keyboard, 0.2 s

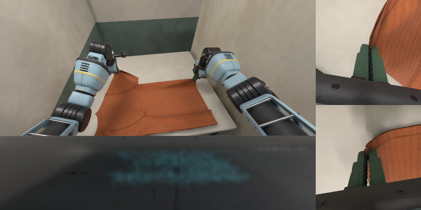R 258 505 588, -8 97 23, 15 24 -96, 6. L -259 432 581, -2 87 49, 14 48 -86, 3. Base. Head 0 54. Camera 714, 0 81 58, 100 0 0

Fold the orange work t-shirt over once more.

R> r2 s1 L> d1 r4 s4 x2
